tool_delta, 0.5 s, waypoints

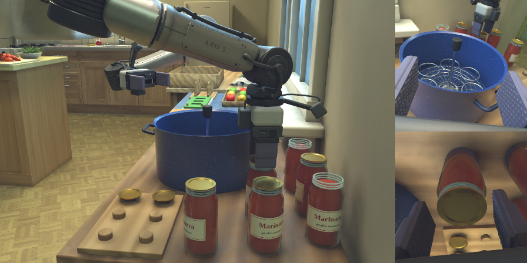R 126 240 661, 0 100 0, 0 0 -100, 65. L -128 148 1036, 74 0 -67, -67 0 -74, 86. Base. Camera 378, 0 28 96, 100 0 0

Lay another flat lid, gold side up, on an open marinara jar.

R413481477 L500500500 B500500500
